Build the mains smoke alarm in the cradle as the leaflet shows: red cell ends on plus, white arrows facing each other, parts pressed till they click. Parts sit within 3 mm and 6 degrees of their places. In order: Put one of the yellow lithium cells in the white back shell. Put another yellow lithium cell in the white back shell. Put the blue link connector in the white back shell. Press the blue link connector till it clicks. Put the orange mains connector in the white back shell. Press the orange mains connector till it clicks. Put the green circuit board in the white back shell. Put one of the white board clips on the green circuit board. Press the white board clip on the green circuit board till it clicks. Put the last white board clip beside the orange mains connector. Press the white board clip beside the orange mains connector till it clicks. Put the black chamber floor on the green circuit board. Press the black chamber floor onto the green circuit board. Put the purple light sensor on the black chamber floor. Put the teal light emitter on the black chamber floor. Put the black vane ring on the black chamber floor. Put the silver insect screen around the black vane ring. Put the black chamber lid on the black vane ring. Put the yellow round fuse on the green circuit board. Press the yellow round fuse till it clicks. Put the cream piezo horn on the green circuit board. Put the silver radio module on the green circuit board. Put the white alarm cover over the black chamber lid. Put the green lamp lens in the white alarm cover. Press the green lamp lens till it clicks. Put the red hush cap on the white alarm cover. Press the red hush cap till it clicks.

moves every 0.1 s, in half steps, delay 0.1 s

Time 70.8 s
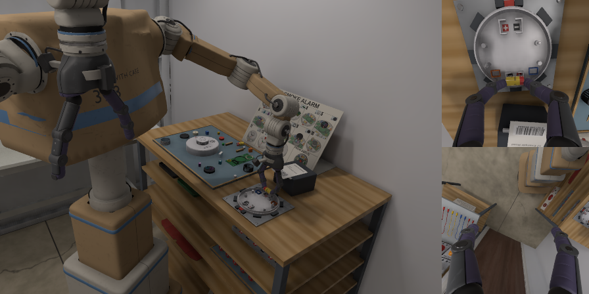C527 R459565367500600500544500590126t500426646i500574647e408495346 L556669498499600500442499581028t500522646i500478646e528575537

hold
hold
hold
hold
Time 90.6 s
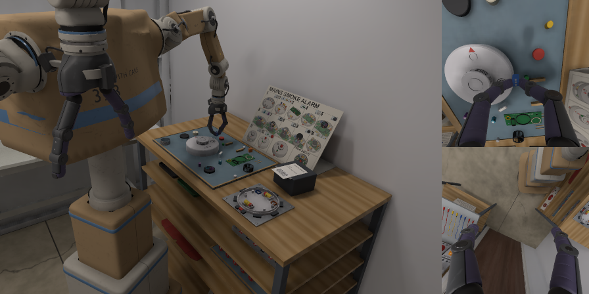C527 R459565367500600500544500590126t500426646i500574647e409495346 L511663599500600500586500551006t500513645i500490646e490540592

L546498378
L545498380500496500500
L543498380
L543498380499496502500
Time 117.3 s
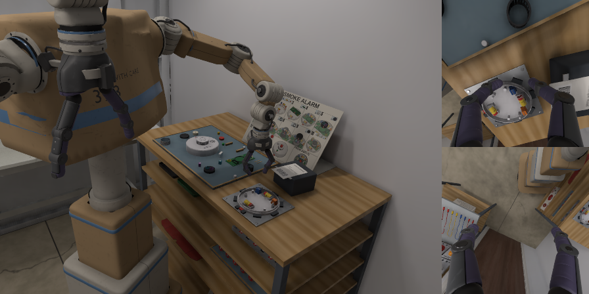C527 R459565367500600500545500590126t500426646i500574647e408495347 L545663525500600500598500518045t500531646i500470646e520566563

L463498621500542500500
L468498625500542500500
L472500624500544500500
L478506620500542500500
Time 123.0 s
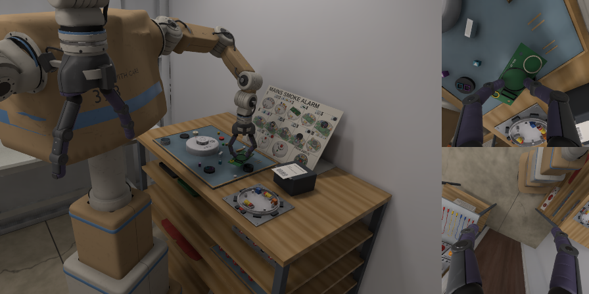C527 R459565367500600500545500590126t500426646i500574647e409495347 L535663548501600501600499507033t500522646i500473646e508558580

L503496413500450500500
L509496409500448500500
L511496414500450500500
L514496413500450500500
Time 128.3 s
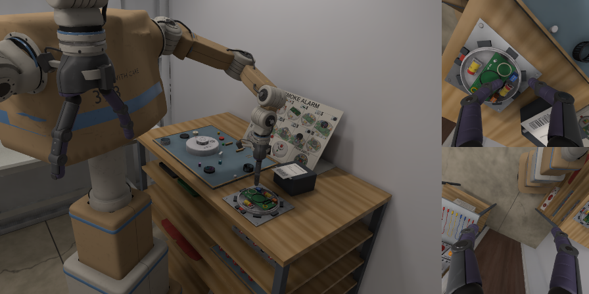C527 R459565367500600500544500590126t500426646i500574647e408496347 L546664511500600500515500599044t500531646i500470646e524571554

L493498632501472503500
L493498632500472500500
L492496634500472500500
L491496631500472500500
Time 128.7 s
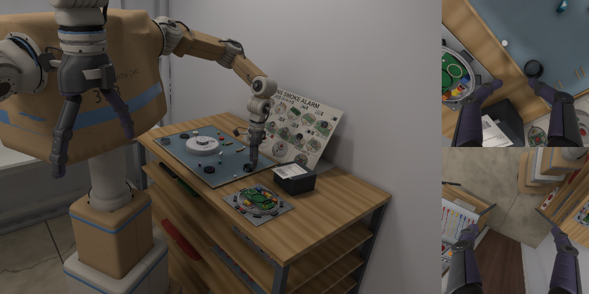C527 R459565367500600500545500590126t500426646i500574647e408496347 L544664543500600500491500600044t500531646i500470646e511562576

L491498631500472500500
L492498628500472500500
L493498630500472500500
L492504628500472500500
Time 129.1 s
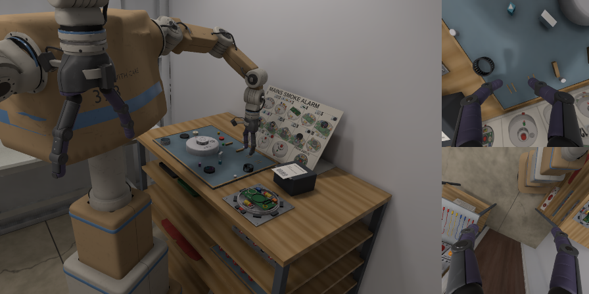C527 R459565367500600500544500590126t500426646i500574647e408496347 L543664572499600500471500596044t500531646i500470646e504556583

L491510619501474498500
L493522587501480498500
L494526549503488499500
L495516519
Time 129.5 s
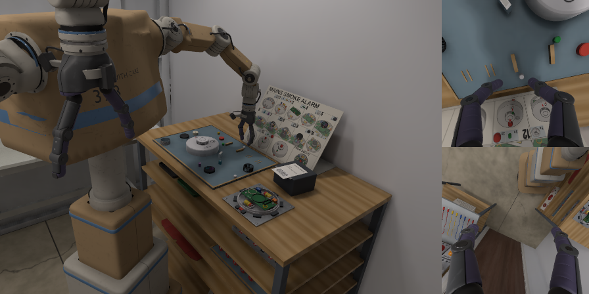C527 R459565367500600500545500590126t500426646i500574647e408496346 L542667593499600499456501590044t500531646i500470646e503558583

hold
hold
hold
L498498499
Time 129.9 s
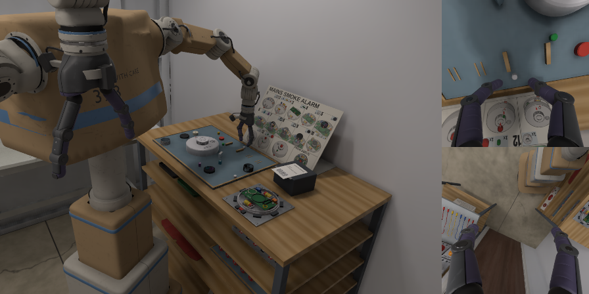C527 R459565367500600500545500590126t500426646i500574647e408496346 L542669595499600500454499589044t500531646i500470646e504560583

Lt500499500i500501500
L499502497t500495500i500505500
L497508497498498499500
L497514497t500495500i500505500
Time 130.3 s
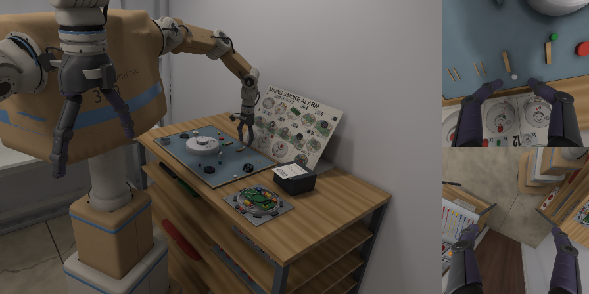C527 R459565367500600500544500590126t500426646i500574647e408496347 L542670595500600500454500589039t500528646i500472646e504561582

L498514499t500495500i500505500
L498512499t500495500i500505500
L498510499t500495500i500505500
L497510497t500495500i500505500
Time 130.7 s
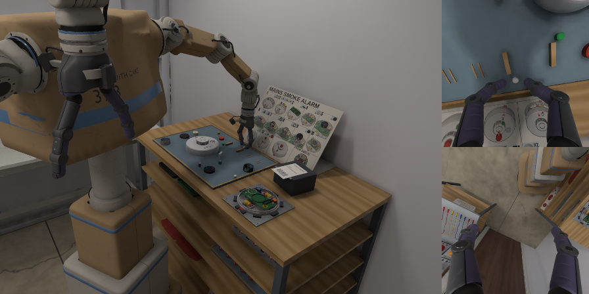C527 R459565367500600500544500590126t500426646i500574647e408496347 L542674595500600499453500588027t500521646i500478646e505564580

L496508499t500496500i500505500
L496504500t500496500i500505500
Lt500496500i500505500
Lt500496500i500505500
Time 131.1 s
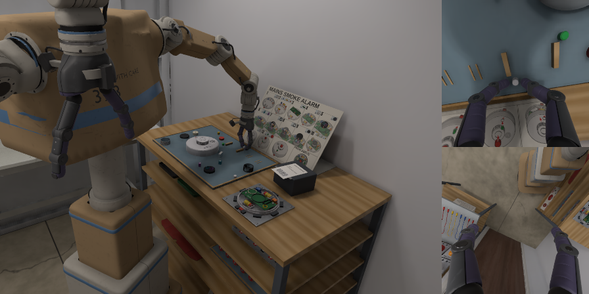C527 R459565367500600500545500590126t500426646i500574647e408496347 L542675595500600500453500588017t500517646i500484646e505566580

Lt500495500i500505500
Li500505500
Lt500495500i500505500
Lt500498499i500504499
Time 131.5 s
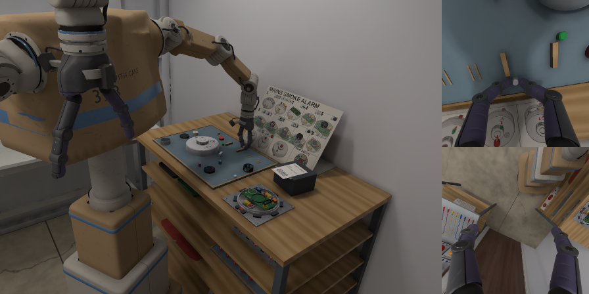C527 R459565367500600500544500590126t500426646i500574647e409496347 L542675595500600500453500588009t500513647i500488647e505566580

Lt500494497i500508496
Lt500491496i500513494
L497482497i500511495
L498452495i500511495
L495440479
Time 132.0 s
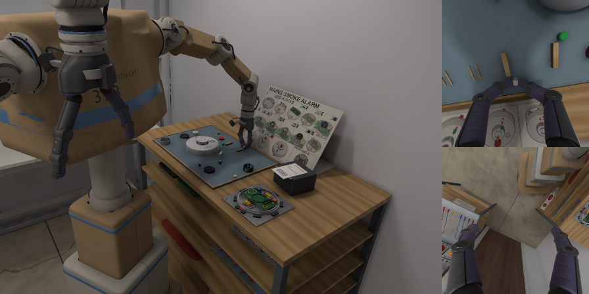C527 R459565367500600500544500590126t500426646i500574647e409496347 L542673595499600500453500588007t500512646i500489646e504562582

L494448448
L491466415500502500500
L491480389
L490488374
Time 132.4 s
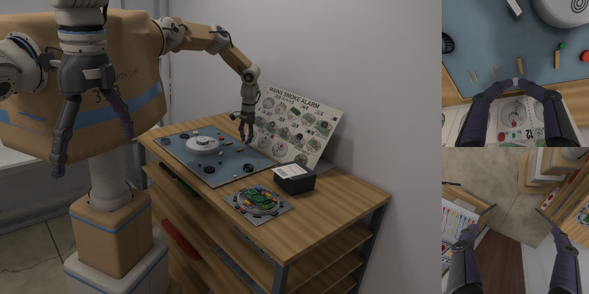C527 R459565367500600500545500590126t500426646i500574647e408496347 L541664581500600500454500589007t500512646i500489646e502555585

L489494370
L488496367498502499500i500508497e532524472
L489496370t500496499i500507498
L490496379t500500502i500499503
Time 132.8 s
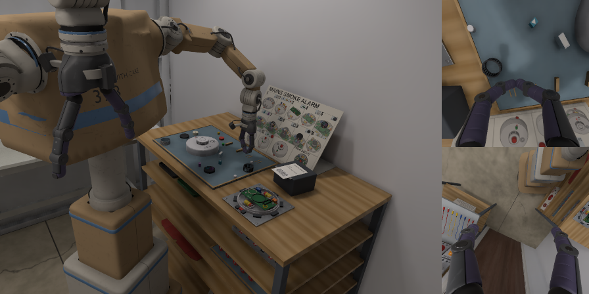C527 R459565367500600500544500590126t500426646i500574647e408496347 L540663557500600500454500589000t500508644i500495644e506558581

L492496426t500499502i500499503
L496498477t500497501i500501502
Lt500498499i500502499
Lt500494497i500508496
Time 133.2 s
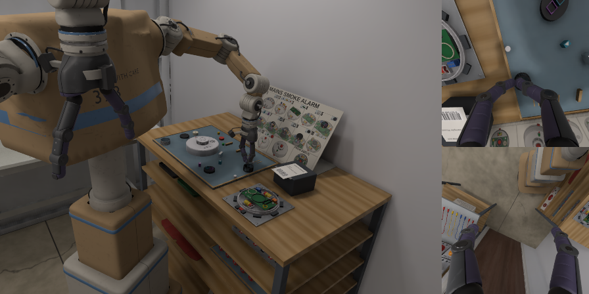C527 R459565367500600500544500590126t500426646i500574647e408496347 L539663540500600500455500589000t500508647i500493647e511563576

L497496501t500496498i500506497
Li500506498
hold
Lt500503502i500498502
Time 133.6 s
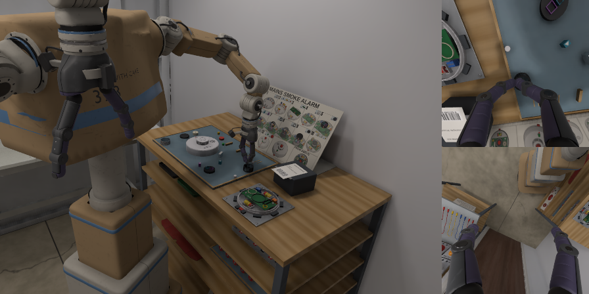C527 R459565367500600500545500590126t500426646i500574647e408496347 L539663540500600499455501589000t500507646i500494646e511563576

Lt500519506i500478506
Lt500543506i500452505
Lt500552501i500445500
Lt500539496i500460496
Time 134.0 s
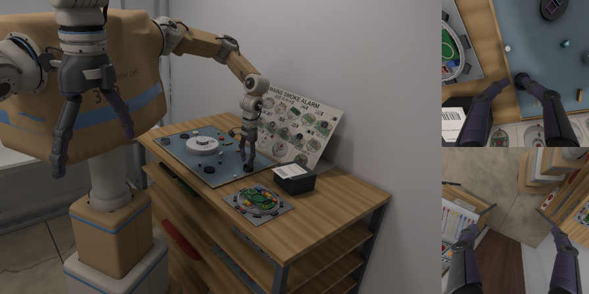C527 R459565367500600500544500590126t500426646i500574647e408496347 L539663540500600499455501589060t500539653i500463653e511563576

Lt500525494i500473494
Lt500514495
Li500492497
Lt500499499i500501499
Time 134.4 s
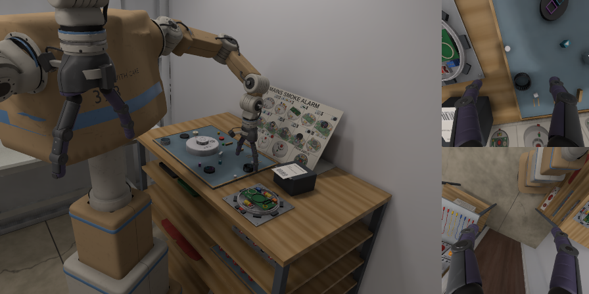C527 R459565367500600500544500590126t500426646i500574647e408496347 L539663540500600499455501589126t500572647i500429648e511563576

L500498504500510500500t500487500i500511499
L504500512500522500500t500486500
L506500517500528500500t500489499i500510499
L507498520500530500500t500494500i500511500
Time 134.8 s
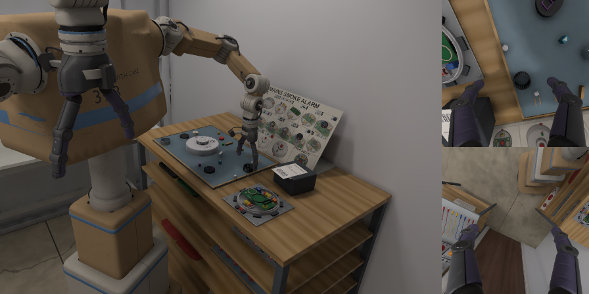C527 R459565367500600500544500590126t500426646i500574647e408496347 L540664542500600499464501593107t500561646i500438647e511562576

L507498520501532498500t500495500i500512500
L506498519501530498500t500496500i500512500
L506498519500530500500t500494500i500512497
L506498517500530500500t500493500i500512492
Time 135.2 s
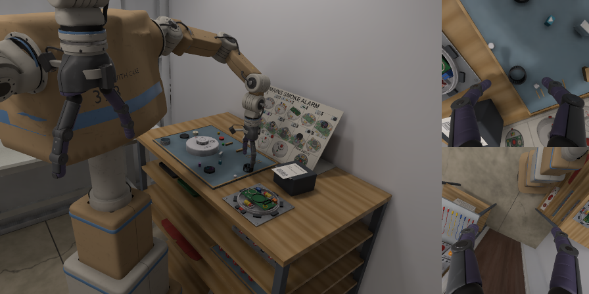C527 R459565367500600500544500590126t500426646i500574647e408496347 L542664546500600499486501599086t500554646i500452646e510562577

L508498518500530500500t500492500i500513486
L506498517500530500500t500492497i500512487
L506498519501530498500t500492494i500511492
L506498519501530498500t500492491i500510497
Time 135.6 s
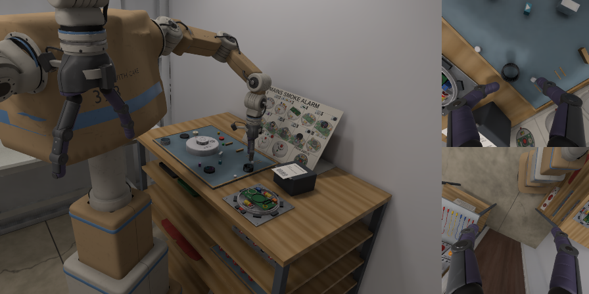C527 R459565367500600500544500590126t500426646i500574647e408496347 L544664550500600499509501600058t500544645i500469632e510561577

L506498519500530500500t500489488i500511499
L506498517500530500500t500489490i500505500
L508500518501530498500t500491494i500505500
L506502517501530498500t500494498
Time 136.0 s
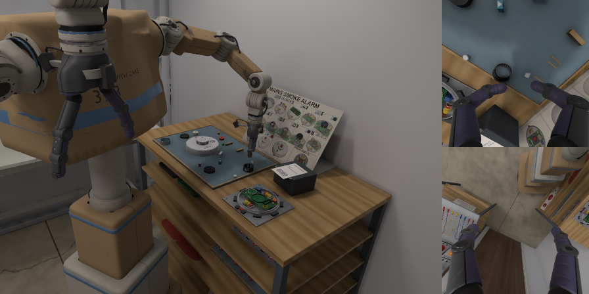C527 R459565367500600500544500590126t500426646i500574647e408496347 L546665555500600499532501595035t500530631i500479631e510561578

L506502517502530501500t500495499
L506502517502530501500t500496500
L505506515500530500500t500496499i500502499
L504510512501530498500t500491496i500512494
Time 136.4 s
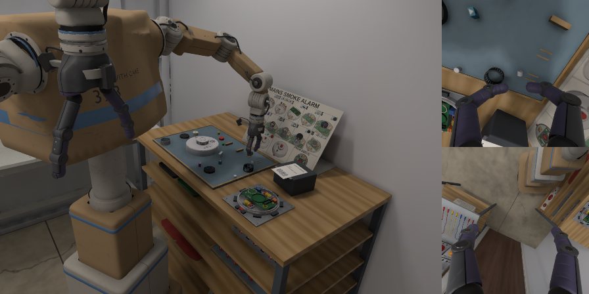C527 R459565367500600500544500590126t500426646i500574647e408496347 L548666559499600500553501585026t500524630i500482631e510561577

L499512508501522498500t500497500i500501500
L499512504500512500500t500493498i500510496
L498508499500504500500t500500502i500494503
hold
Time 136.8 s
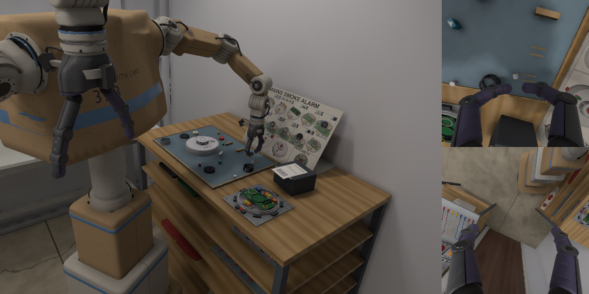C527 R459565367500600500544500590126t500426646i500574647e408496347 L548669560500600500564501577014t500518629i500488628e511563576

hold
hold
hold
hold
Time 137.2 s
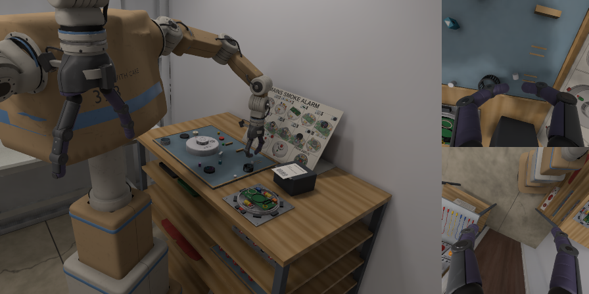C527 R459565367500600500544500590126t500426646i500574647e408496347 L548669560500600500564500577019t500518630i500482631e511563576

L496496499
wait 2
L496496499500494500500
L496496499500484500500
L498496499500470500500
L498498499500456500500
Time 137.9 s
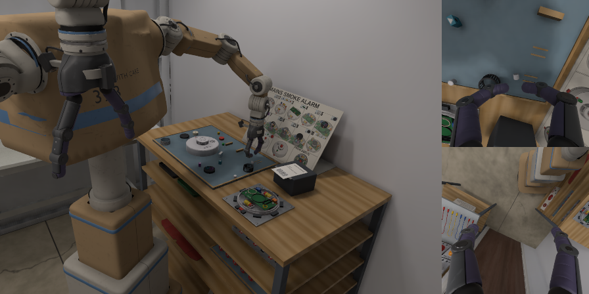C527 R459565367500600500544500590126t500426646i500574647e408496347 L548669560500600500557500582019t500518630i500482631e511563576

L496500499500442500500
L496500499500432500500
L498500499501422498500
L498502499501418498500
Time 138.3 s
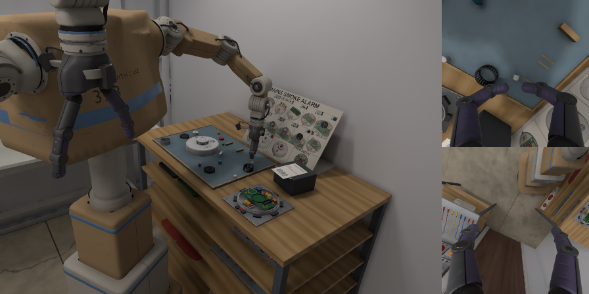C527 R459565367500600500544500590126t500426646i500574647e408496347 L548670560500600500515500599019t500518630i500482631e510564576

L496504499500414500500
L496506500500416500500e505508493
L497506501500422500500
L498506499500426500500
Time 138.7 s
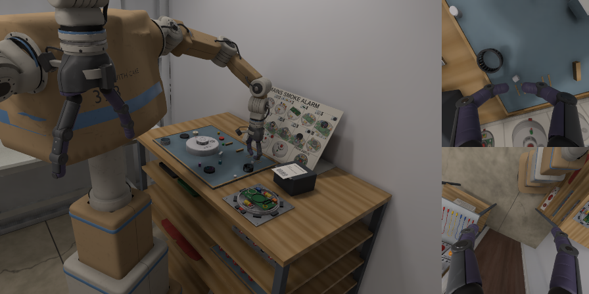C527 R459565367500600500544500590126t500426646i500574647e408495347 L548672560500600500454500589019t500518630i500482631e510566576

L496506499500436500500
L498504499500450500500
L497502501500466500500
L498502499500478500500
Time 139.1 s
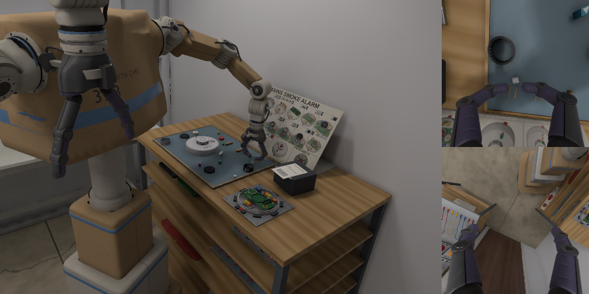C527 R459565367500600500544500590126t500426646i500574647e408496346 L548674560500600500421500561019t500518630i500482631e510568575

L498508499501490498500
L496514499
L496514499500500500500
L498510499
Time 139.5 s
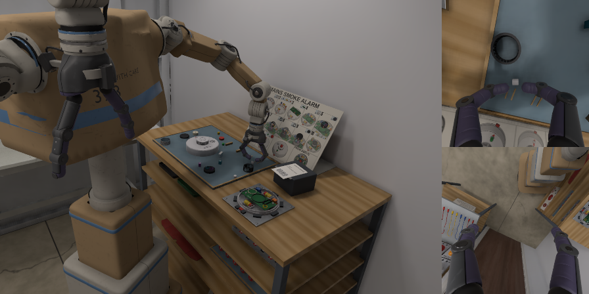C527 R459565367500600500544500590126t500426646i500574647e408496347 L548676560500600500417500555019t500518630i500482631e510570574

L498504499
L496500499
hold
hold
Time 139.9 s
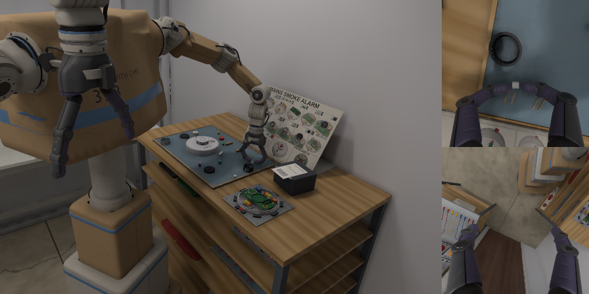C527 R459565367500600500544500590126t500426646i500574647e408495347 L548678560500600500417500555019t500518630i500482631e510570573

hold
L498498499
L498502499
L498506499
L498506499
L498508499
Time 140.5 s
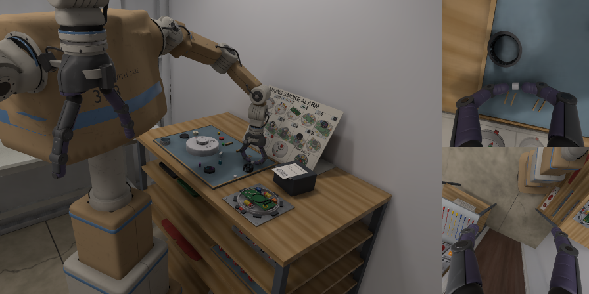C527 R459565367500600500544500590126t500426646i500574647e408495347 L548679560500600500417500555019t500518630i500482631e511571573

L497506501
L496496499
Lt500501501
L499496502
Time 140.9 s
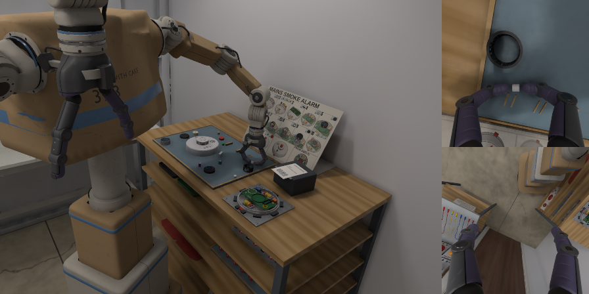C527 R459565367500600500544500590126t500426646i500574647e408495347 L548680560500600500417500555020t500518630i500482630e511572572

hold
hold
hold
Lt500495500i500505500
hold
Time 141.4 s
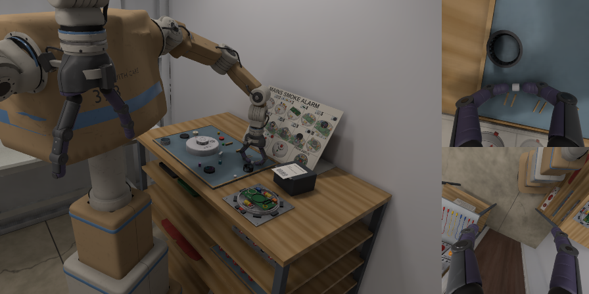C527 R459565367500600500544500590126t500426646i500574647e408495347 L548680560500600500417500555018t500518630i500483631e511572572

Lt500495500i500505500
Lt500497500i500505500
Lt500497500i500505500
Lt500501500i500501500
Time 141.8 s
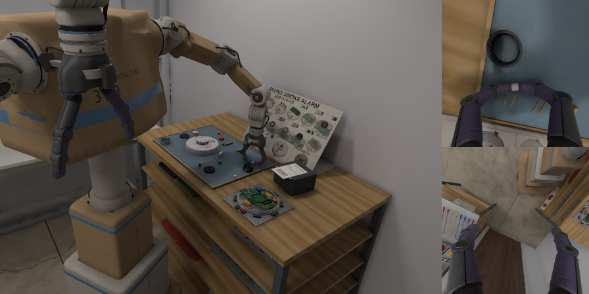C527 R459565367500600500544500590126t500426646i500574647e408495347 L548680560500600500417500555008t500513630i500488631e511572572

Lt500500498i500503498
Lt500498497i500505496
hold
Lt500496499i500505498
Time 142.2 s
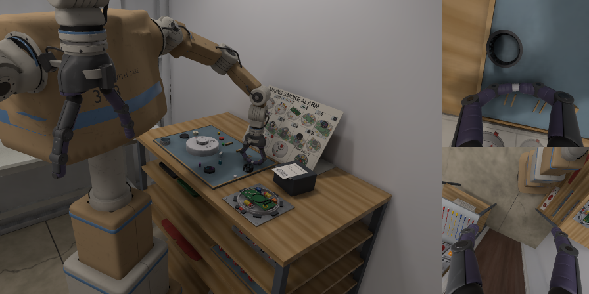C527 R459565367500600500544500590126t500426646i500574647e408495347 L548680560500600500417500555007t500513629i500490629e511572572

hold
hold
hold
L496494499i500506498
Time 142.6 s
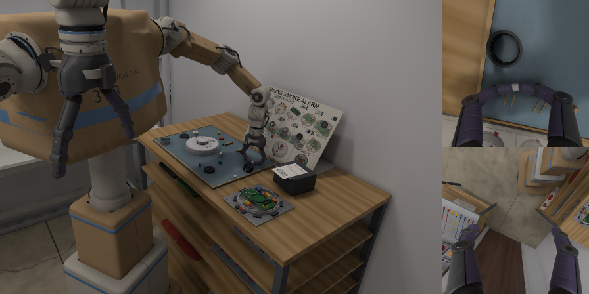C527 R459565367500600500544500590126t500426646i500574647e408495347 L548680560500600500417500555006t500512629i500490630e511572572

L496490500
L495486502499506497500
L492486503498516499500
L486486508500530500500
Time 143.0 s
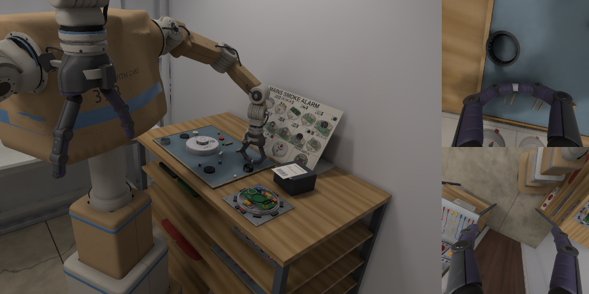C527 R459565367500600500544500590126t500426646i500574647e408495347 L548678561501600500419501558005t500512629i500491631e510571573

L484484515500544500500t500497499i500506496
L478486519500558500500
L474488522500566500500
L474492524500572500500
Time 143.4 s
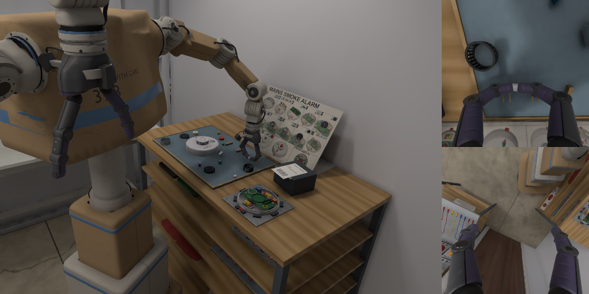C527 R459565367500600500544500590126t500426646i500574647e408495347 L544676565500600500450500587004t500511629i500491631e508566578

L472496524500576500500
L472496524500574500500
L474498522500572500500
L478500519500562500500
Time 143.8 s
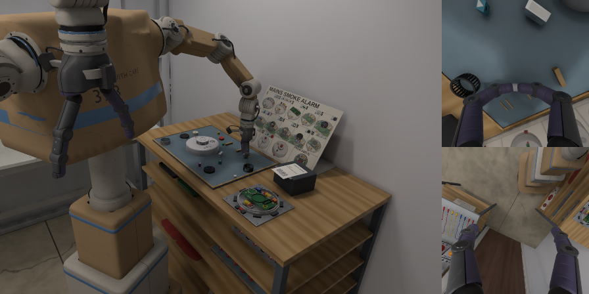C527 R459565367500600500544500590126t500426646i500574647e408496347 L539675570500600500497500600004t500511629i500491631e506563580

L481500516500550500500
L485502511500534500500
L489506507500522500500
L495510502
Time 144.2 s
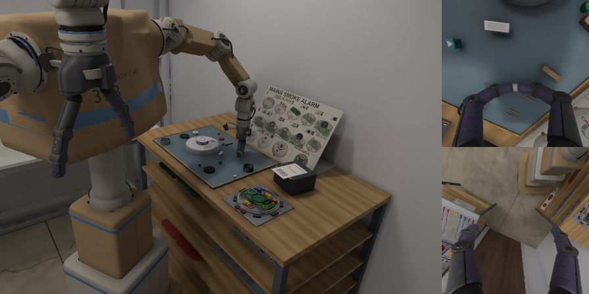C527 R459565367500600500544500590126t500426646i500574647e408496347 L536677573500600500530500595004t500511629i500491631e504562582

L498512499
L498510499500500500500
L498504499
L496500499
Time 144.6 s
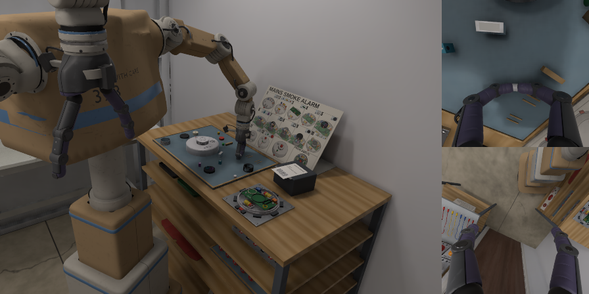C527 R459565367500600500544500590126t500426646i500574647e408496347 L536680573499600500532501595004t500511629i500491631e505564581

hold
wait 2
L498496499501500498500t500499500i500504498
Lt500501500i500501500
Lt500502500i500498500
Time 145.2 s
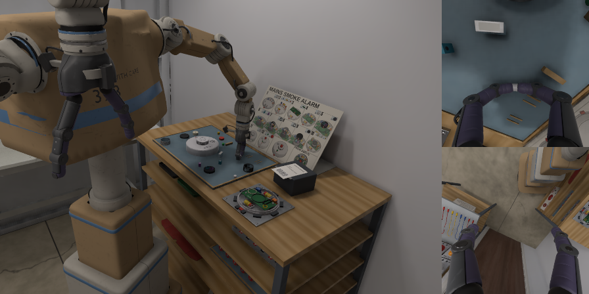C527 R459565367500600500544500590126t500426646i500574647e408496347 L536680573500600500532500595005t500512629i500491631e504564581

Lt500504500i500495500
Lt500508501i500490500
Li500490500
L496488499t500503501i500492500
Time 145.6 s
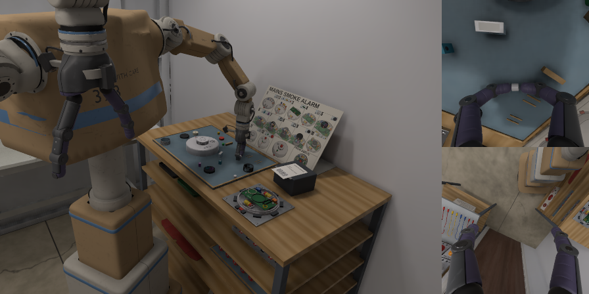C527 R459565367500600500544500590126t500426646i500574647e408496347 L536680573500600500532500595020t500519630i500483631e504564581

L496482499500502500500
L498480499500510500500t500499500i500500499
L498480499500520500500i500502500
L498484499500536500500
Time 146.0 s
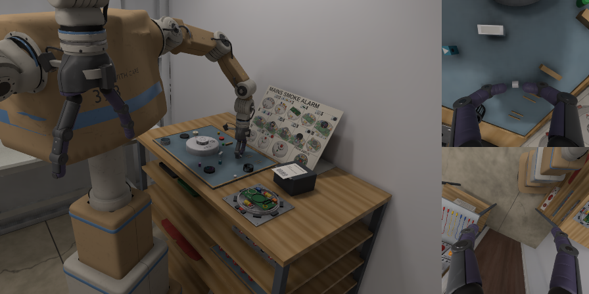C527 R459565367500600500544500590126t500426646i500574647e408496347 L536677573500600500537500593024t500519630i500479630e504562582

L498490499500550500500i500502500
L498494499500566500500
L498496499500578500500
L496498499498588499500
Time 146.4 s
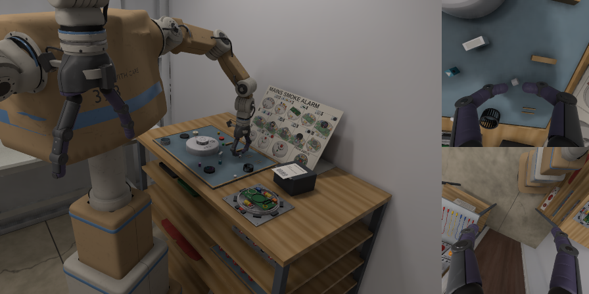C527 R459565367500600500544500590126t500426646i500574647e408496347 L536675573500600500572500570021t500519630i500481630e504561582

L496498499498592499500
L497496501501590498500
L497496501501584498500
L498496499500572500500
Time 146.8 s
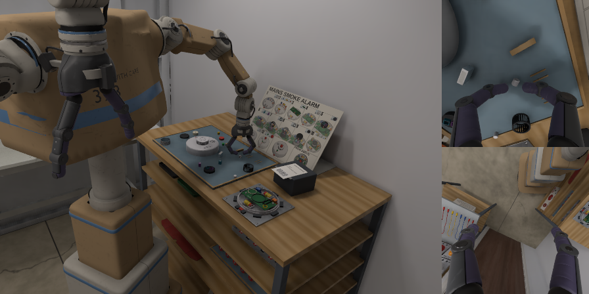C527 R459565367500600500544500590126t500426646i500574647e408496347 L536675573500600499600500502021t500519630i500481630e504560582

L498496499500560500500
L496498499500546500500
L496498499500528500500
L498498499500512500500
